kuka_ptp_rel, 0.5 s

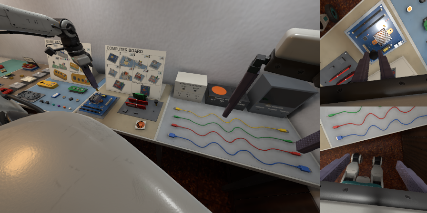R joints 122 21 -89 99 122 -97 80, 370 -46 297, 0 0 -100, 0 -100 0, 128. L joints 8 119 -35 83 -55 71 149, 303 649 145, 0 -1 -100, 11 99 -1, 23. Torso joints 351. Head 38 46. Camera 133 49 495, 54 42 -73, 61 -79 0

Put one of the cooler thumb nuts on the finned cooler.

R: PTP_REL {A1 0.00, A2 0.11, A3 0.01, A4 0.11, A5 0.00, A6 0.02, A7 0.00}
L: PTP_REL {A1 -2.55, A2 -7.96, A3 -6.22, A4 -14.89, A5 2.23, A6 -2.96, A7 1.96}
L: GRIP(0.0)
